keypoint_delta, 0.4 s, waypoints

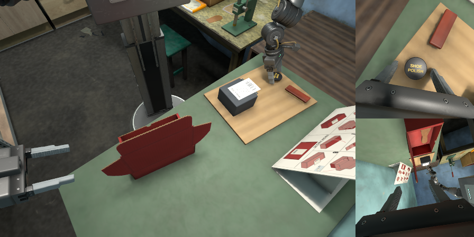R -280 421 154, 82 42 38, -43 1 91, 70. L 430 696 672, 33 91 -23, -58 0 -81, 85. Base. Camera 727, -4 84 54, 100 5 0

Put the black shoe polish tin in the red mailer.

R499500500 L500502500523499532476499467 B500500500
